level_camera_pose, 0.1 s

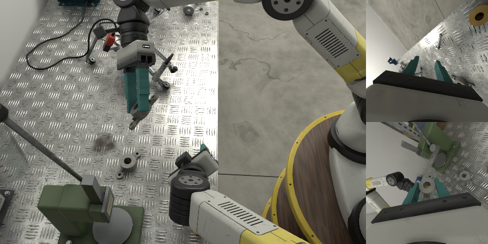R -115 599 492, 5 57 -82, -58 68 45, 46. L 21 748 449, 7 66 75, -78 50 -37, 50. Camera 848, -1 80 60, 100 2 0
R471650373505557418442568545046 L505687362507566575422550463050

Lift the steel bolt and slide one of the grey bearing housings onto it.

R471650373505557418442568545036 L505689364505577563421542455050
